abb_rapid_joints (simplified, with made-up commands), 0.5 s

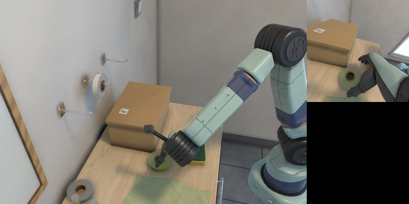R joints 37 23 32 106 127 -83 -12, 407 -232 933, 19 -35 -92, -82 -57 5, 96, tips 15 -12 123, 21 106 124, 4 107 125, -13 107 122, -28 103 103. Camera 763 318 1658, -39 -69 -61, -86 50 -1
MoveAbsJ [37.3,23.3,32.2,105.8,126.8,-83.5,-11.8], v10, fine, tool0;
g_MoveTo 96.0;
Set_thumb [14.8,-11.9,122.7];
Set_index [21.2,106.2,124.0];
Set_middle [3.8,106.6,125.2];
Set_ring [-12.6,106.8,122.0];
Set_little [-27.6,103.0,103.0];

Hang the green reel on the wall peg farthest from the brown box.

MoveAbsJ [37.0,26.8,31.0,105.7,124.6,-81.3,-9.7], v30, fine, tool0;
Set_thumb [14.6,-12.0,122.6];
Set_index [21.1,105.7,124.0];
Set_middle [3.9,107.1,125.1];
Set_ring [-12.5,106.8,122.1];
Set_little [-28.1,104.0,102.5];
